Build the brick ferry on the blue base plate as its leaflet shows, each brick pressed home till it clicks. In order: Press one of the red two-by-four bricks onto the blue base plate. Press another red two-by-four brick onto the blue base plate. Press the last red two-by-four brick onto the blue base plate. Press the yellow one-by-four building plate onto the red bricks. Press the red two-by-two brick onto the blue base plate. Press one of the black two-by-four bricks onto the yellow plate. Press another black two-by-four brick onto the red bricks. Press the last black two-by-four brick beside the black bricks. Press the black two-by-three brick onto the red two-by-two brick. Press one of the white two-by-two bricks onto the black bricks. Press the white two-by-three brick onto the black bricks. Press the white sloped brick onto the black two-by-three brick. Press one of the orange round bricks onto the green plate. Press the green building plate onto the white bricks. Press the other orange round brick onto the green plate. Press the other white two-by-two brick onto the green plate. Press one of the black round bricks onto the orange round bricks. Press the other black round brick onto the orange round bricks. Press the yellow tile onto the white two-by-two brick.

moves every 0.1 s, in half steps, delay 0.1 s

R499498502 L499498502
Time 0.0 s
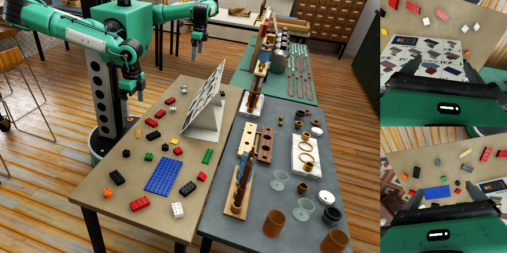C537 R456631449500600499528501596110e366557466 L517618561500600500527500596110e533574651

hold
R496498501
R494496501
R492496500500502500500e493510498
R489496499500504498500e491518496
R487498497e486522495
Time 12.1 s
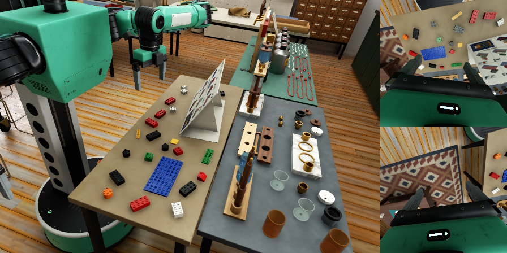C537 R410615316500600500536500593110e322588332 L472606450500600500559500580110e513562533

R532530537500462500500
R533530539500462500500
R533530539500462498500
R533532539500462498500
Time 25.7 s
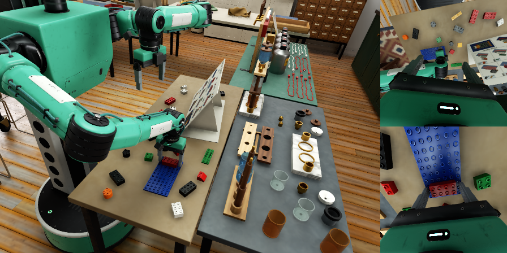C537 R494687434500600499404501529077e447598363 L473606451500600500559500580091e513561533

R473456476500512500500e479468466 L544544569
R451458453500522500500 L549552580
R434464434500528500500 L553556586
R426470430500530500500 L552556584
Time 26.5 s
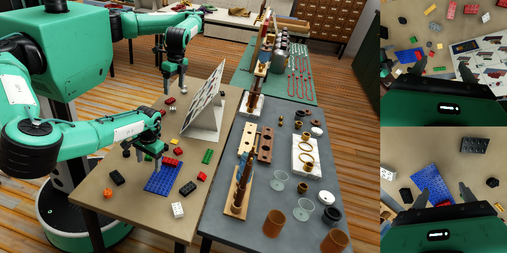C537 R472673412501600499418501558077e427588341 L494628484500600499559501580082e509578572

R426476428499530502500e406480446 L545556588
R428476430498528500500e401490453 L535558590
R432478435500526500500e398490458 L520560594
R439480439500524500500e408490470 L504560596
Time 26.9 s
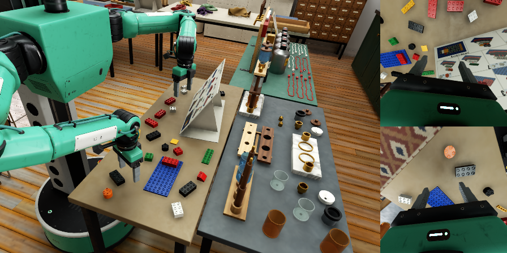C537 R457668397501600499432501574077e407584329 L502641502500600500559500580082e498583592

R448484451499520502500e427492480 L488560598
R462488466499514502500e447494487 L477558597
R481492482500508500500e474494494 L471556596
Re494500500 L467556595
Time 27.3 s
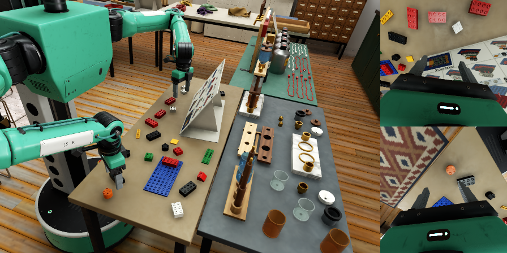C537 R448665388500600499442501582077e390582323 L499653522500600500559500580082e483586610

L467556595
R498500500 L467558595500498500500
L465556596
L466556593
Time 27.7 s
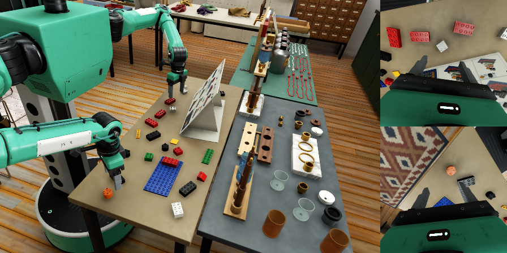C537 R448665388500600499443501582077e389582323 L493664540500600500559500581082e463585624

L467556589500500500500
L472556577
L479550557
L488542534
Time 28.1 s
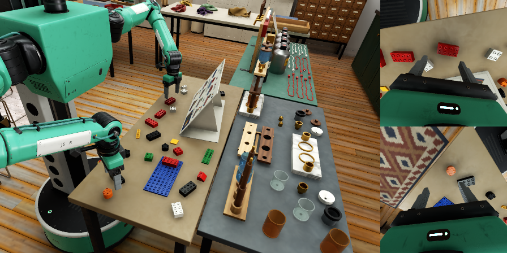C537 R448665388500600499443501582077e389582323 L486677560500600500559500581082e447581631

L493526514
hold
hold
hold
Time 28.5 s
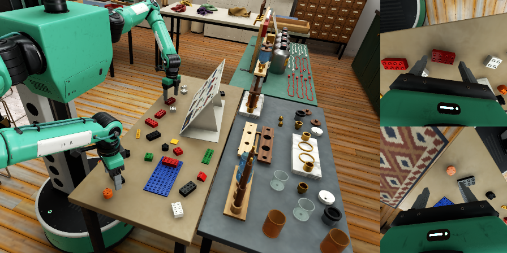C537 R448665388500600499443501582077e389582323 L485682562500600500559500581082e446580632

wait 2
R498500499 L499498496
R497500497
hold
L498498499
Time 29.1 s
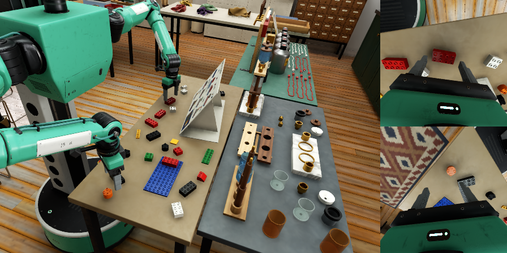C537 R448665388500600499443501582077e389582323 L485682562500600500559500581082e446580632

hold
L498500500
L496508501
L492518502
L494524501
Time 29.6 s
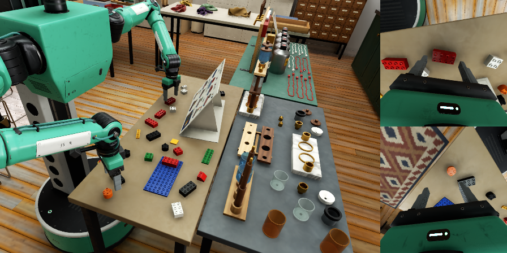C537 R448665388500600499443501582077e388582323 L485683562500600500559500581082e447580632

L497526503
L498520500
L498512500500502498500
hold
